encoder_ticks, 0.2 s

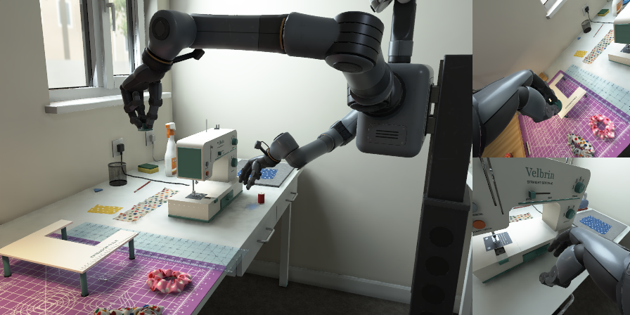R joints 40 32 -74 108 0 -91 137, 538 -6 124, 34 30 -89, 70 -71 3, 49, tips 17 14 124, 27 80 125, 6 79 125, -13 40 66. L joints 82 116 -78 99 111 -57 -4, 515 552 422, -2 2 -100, -100 8 2, 5, tips 17 -36 123, 25 -58 125, 6 -56 125, -14 -42 56. Torso joints 697. Base. Camera -89 1225 549, 47 -85 -23, -88 -48 1
2499,2407,1200,3273,2050,1009,3604,49,17,14,124,27,80,125,6,79,125,-13,40,66,2980,3373,1158,3178,3307,1396,1999,5,17,-36,123,25,-58,125,6,-56,125,-14,-42,56,697,0,0,2048

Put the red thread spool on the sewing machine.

2513,2491,1186,3320,2078,1080,3527,48,16,14,124,27,80,125,6,80,125,-13,40,67,2980,3373,1158,3179,3307,1396,2000,0,19,-54,117,24,-49,122,6,-48,121,-13,-42,57,697,0,0,2048
